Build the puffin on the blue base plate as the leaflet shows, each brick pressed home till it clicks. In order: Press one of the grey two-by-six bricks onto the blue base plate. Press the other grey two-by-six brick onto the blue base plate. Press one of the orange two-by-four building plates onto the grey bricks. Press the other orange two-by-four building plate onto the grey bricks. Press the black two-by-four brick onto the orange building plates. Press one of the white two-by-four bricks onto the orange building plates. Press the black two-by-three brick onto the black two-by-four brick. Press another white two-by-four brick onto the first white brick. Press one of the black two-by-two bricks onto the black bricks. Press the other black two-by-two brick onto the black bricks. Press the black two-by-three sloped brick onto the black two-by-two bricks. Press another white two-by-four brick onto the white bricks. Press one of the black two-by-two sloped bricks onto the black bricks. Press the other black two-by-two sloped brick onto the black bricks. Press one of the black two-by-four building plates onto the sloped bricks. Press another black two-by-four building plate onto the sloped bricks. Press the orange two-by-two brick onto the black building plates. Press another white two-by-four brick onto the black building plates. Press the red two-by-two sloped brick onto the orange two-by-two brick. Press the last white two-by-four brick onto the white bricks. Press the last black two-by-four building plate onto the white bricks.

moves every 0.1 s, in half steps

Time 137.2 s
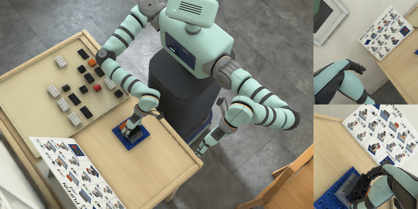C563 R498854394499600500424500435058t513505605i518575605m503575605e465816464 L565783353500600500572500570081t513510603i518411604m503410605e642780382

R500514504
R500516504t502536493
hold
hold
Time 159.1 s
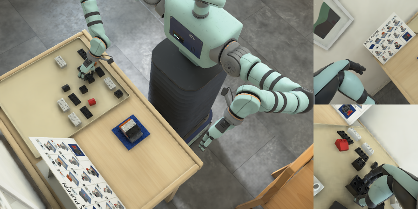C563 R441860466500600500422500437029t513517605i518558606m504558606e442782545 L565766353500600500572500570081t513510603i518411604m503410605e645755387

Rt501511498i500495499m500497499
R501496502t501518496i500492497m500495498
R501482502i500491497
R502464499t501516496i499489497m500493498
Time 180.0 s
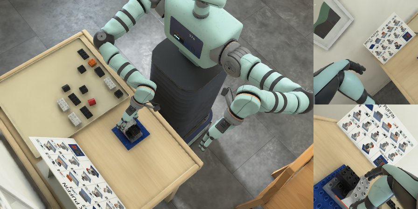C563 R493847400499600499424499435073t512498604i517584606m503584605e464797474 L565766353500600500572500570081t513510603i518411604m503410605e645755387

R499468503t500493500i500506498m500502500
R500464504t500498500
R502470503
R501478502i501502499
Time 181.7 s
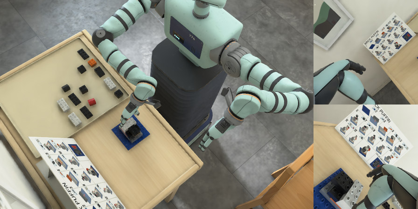C563 R493840400499600499424499435060t513489603i513588604m505537565e463793473 L565766353500600500572500570081t513510603i518411604m503410605e645755387

hold
R498496508500498500500t500509501i500496501
R494496520500488500500t500515501i500490501
R488498531500478500500t500516501i500488501
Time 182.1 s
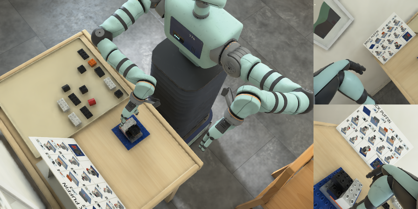C563 R493840401499600499427499432050t513497604i513582606m505537562e461793475 L565766353500600500572500570081t513510603i518411604m503410605e645755387

R486498539500470500500t500507500i500491499
R486498542502466499500t500503500i500501499
R488498541502464499500t501513499i501492500m500500499
R488498538500464500500t500502500i500497500m500499500
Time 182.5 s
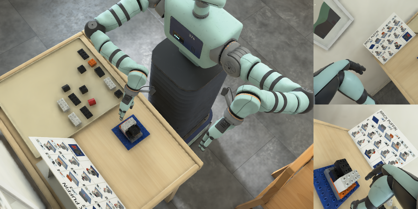C563 R490840410499600499447499415036t513507604i513574605m505537562e453794486 L565766353500600500572500570081t513510603i518411604m503410605e645755387

R487498536500464500500t500509500i500489500m500500499
R488498533502464499500t500496501i500501500m500500501
R488498533502466499500t500496500
R489498535500466500500i500504500
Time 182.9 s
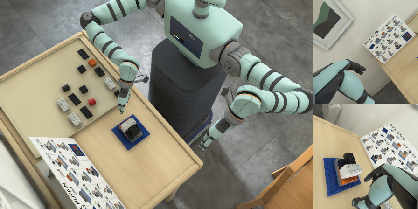C563 R487840417499600500472499404031t513509605i513570606m505536562e447795498 L565766353500600500572500570081t513510603i518411604m503410605e645755387

R489498535500464500500
R488498533502464499500
R488500533502466499500
R488500533502466499500
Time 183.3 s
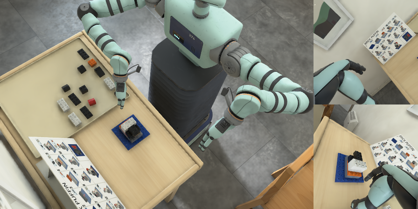C563 R484840424499600500499500400034t513507604i513571606m505536563e443794509 L565766353500600500572500570081t513510603i518411604m503410605e645755387

R488502533502464499500
R489504532500464500500
R489508532500464500500
R488510533502464499500
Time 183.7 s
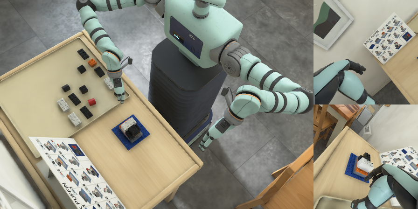C563 R482842431499600500526500404034t513507604i513571606m505536563e441792518 L565766353500600500572500570081t513510603i518411604m503410605e645755387

R488510533500464500500
R489514532500464500500
R488518533502466499500
R489522532500466500500
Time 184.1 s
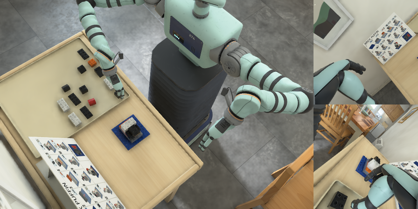C563 R479845438500600500551500414034t513507604i513571606m505536563e441792525 L565766353500600500572500570081t513510603i518411604m503410605e645755387

R490528530500464500500
R493532523500468500500
R497530514
R500522507500496500500
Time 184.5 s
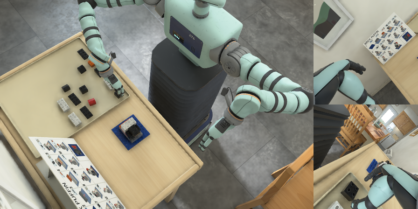C563 R477853442500600500568500427034t513507604i513571606m505536563e442796527 L565766353500600500572500570081t513510603i518411604m503410605e645755387

R500510504
R499500503
hold
hold
R501508502t500505500i500497500
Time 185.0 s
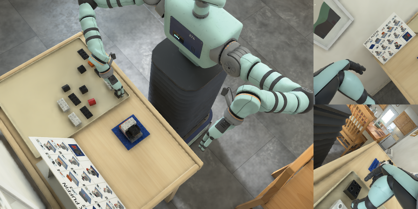C563 R477854443500600500568500427034t513507604i513571606m505536563e442797528 L565766353500600500572500570081t513510603i518411604m503410605e645755387

R501520502t500506500i500496500e502506492
R501526502t500506500i500496500e502510492
R501524502t500505500i500495500e504516495
R501516502t500504500i500495500
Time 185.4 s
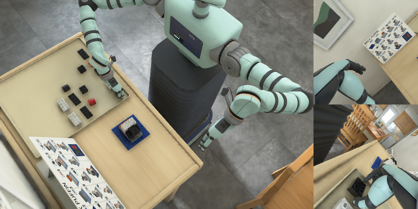C563 R477860443500600500568500427026t513513604i513566606m505536563e443799527 L565766353500600500572500570081t513510603i518411604m503410605e645755387

R499506503500500500500t500503500i500495500
Rt500504500i500494500
Ri500494500
Rt500504500i500494500
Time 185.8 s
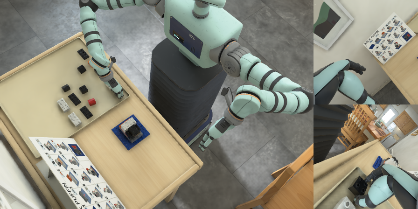C563 R477861443500600500568500427019t513517604i513560606m505536563e443800527 L565766353500600500572500570081t513510603i518411604m503410605e645755387

R501498502t500501500
Rt500503500i500496499m500500499
Rt500508499i501492498m500500497
R501494502t500511498i501489497
R501480502i501490497m500500497
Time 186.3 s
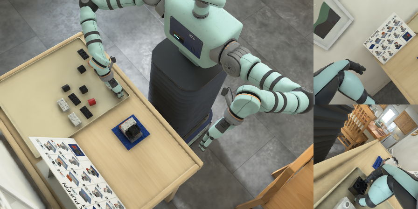C563 R477861443500600500568500427017t513518605i513557605m505537560e443800527 L565766353500600500572500570081t513510603i518411604m503410605e645755387

R502464499t501512497i501488497m500500497
R504446483
R509432461m500500497
R517438436500502500500
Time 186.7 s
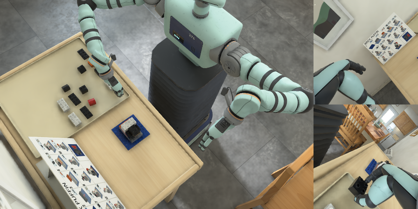C563 R478850438500600500568500427016t513518604i512557605m505537557e442794523 L565766353500600500572500570081t513510603i518411604m503410605e645755387

R521450416500504500500
R523458408m500500498
R521466405500502500500
R523472404497504499500
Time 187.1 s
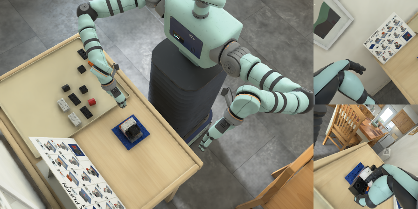C563 R483841418500600501567501426016t513518604i512557605m505537555e444791503 L565766353500600500572500570081t513510603i518411604m503410605e645755387

R524478403497504499500m500501498
R523484404498504501500
R520490407
R517500421
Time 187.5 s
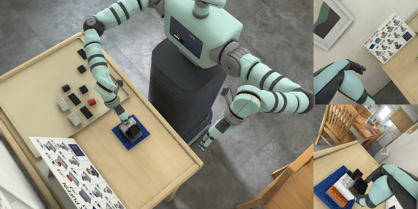C563 R488838396501600501565501424017t513518604i512557605m505538553e454790483 L565766353500600500572500570081t513510603i518411604m503410605e645755387

R516510438496502500500
R508518464
R503520486
R499512498498502501500
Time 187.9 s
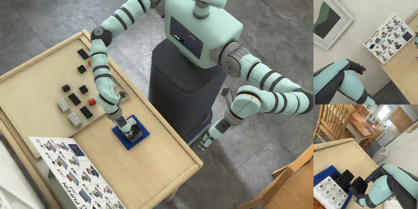C563 R490842386501600500565500424017t513518604i512557605m505538553e461793475 L565766353500600500572500570081t513510603i518411604m503410605e645755387

R499502503
hold
hold
R502510503500498500500
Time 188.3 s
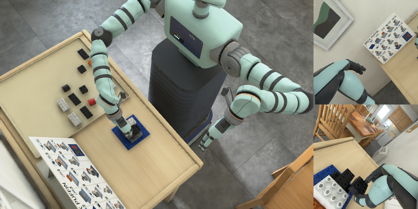C563 R490842386501600500564500423017t513518604i512557605m505538553e462793474 L565766353500600500572500570081t513510603i518411604m503410605e645755387

R500522504500494500500
R499522506
R500518504t500511498
hold
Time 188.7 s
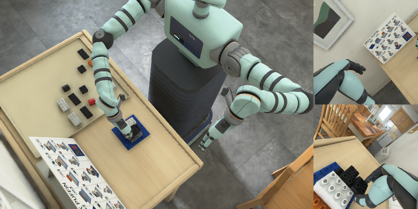C563 R490847386501600500566500425017t513518604i512557605m505538553e463797474 L565766353500600500572500570081t513510603i518411604m503410605e645755387

hold
hold
R500498504
R500500504501502497500
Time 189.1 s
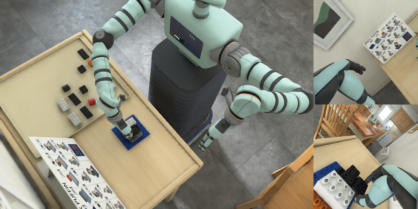C563 R490848387501600500566500425017t513518604i512557605m505538553e463797474 L565766353500600500572500570081t513510603i518411604m503410605e645755387

R500502504
R500502504
hold
hold
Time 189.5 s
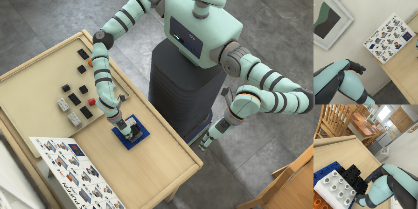C563 R490849387502600500565499424017t513518604i512557605m505538553e463798475 L565766353500600500572500570081t513510603i518411604m503410605e645755387

hold
R499500503
R499502503
R502502503
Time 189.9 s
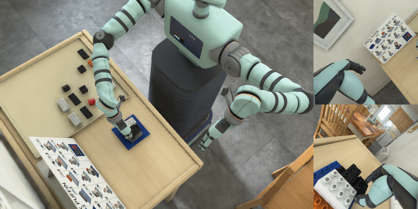C563 R490849387502600500565499424017t512518604i512557605m505538553e463798474 L565766353500600500572500570081t513510603i518411604m503410605e645755387

R502502503
hold
hold
hold
Rt500506499i501494499
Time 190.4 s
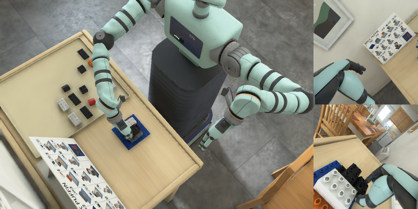C563 R490850387502600501565499424017t512518604i512557605m505538553e463798474 L565766353500600500572500570081t513510603i518411604m503410605e645755387

Rt500501500i500499500
R499496503t500499500i500501500
R499494503t500498500i500502500
Rt500498500i500502500
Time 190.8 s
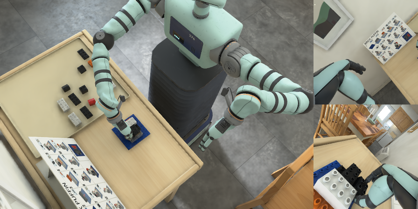C563 R490850387502600501565499424020t512516604i512559606m505538553e463798474 L565766353500600500572500570081t513510603i518411604m503410605e645755387

R500492504t500497500i500502500
R500482504t500494500i500508500m500499503
R499474503t500496500m500499506
R501468502m500499506
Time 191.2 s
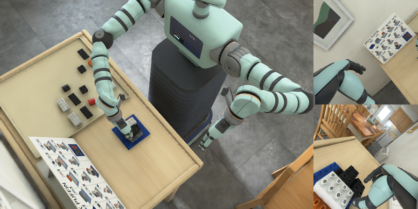C563 R490846387502600500565499424028t512511604i512566606m505536557e463797475 L565766353500600500572500570081t513510603i518411604m503410605e645755387

R502464503m500500505e495476496
R500470504t501500500i501501500m500500504
R499480503
R499488503
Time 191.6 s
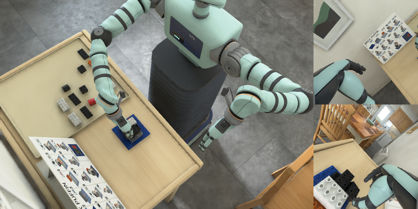C563 R490841387502600500565499424028t513511604i513568606m505536562e461793475 L565766353500600500572500570081t513510603i518411604m503410605e645755387

hold
hold
R512498500
R526500496
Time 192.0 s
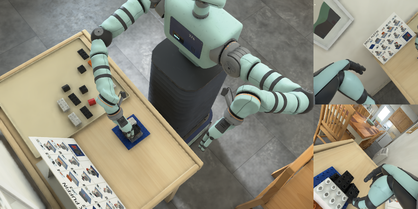C563 R492841386502600500565499424028t513511604i513568606m505536562e462792474 L565766353500600500572500570081t513510603i518411604m503410605e645755387

R535500495499502503500
R535504495
R524510497
R510514501
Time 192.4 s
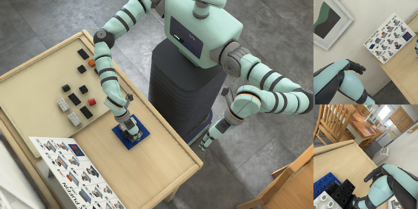C563 R498843385500600500565500424028t513511604i513568606m505536562e464793472 L565766353500600500572500570081t513510603i518411604m503410605e645755387

R502514503
R499512503
R499510503
R500512504t499500500
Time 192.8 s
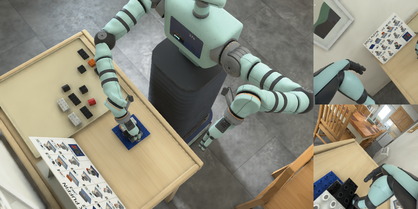C563 R498845385500600500565500424028t514512604i513568606m505536562e465794471 L565766353500600500572500570081t513510603i518411604m503410605e645755387

R499510503
R497504502
R496490500t497498501
R497474502
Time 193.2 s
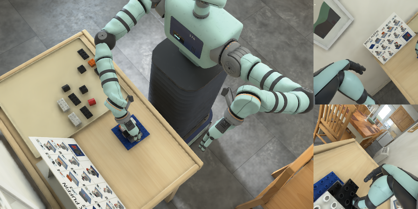C563 R498845384500600501565500424029t513511605i513568606m505536562e465794471 L565766353500600500572500570081t513510603i518411604m503410605e645755387

R499458503t498499500
R502454503498500501500t500500499
R501470506
hold
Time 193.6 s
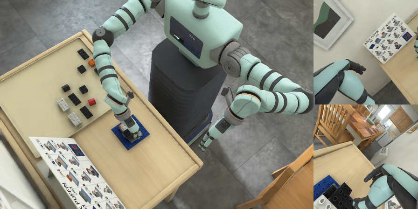C563 R498838385500600500565500424029t512511604i513568606m505536562e463790472 L565766353500600500572500570081t513510603i518411604m503410605e645755387

hold
hold
R490500514t501496501i500504500
R477500528
